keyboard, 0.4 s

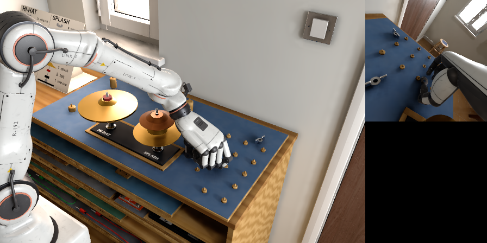R 88 738 811, 2 100 -2, 87 -3 -50, 22, tips 24 36 155, 24 97 156, 9 62 105, -14 57 94, -30 55 84. Base. Camera 752, 1 58 82, 100 -2 0

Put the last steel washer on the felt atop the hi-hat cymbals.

> f6
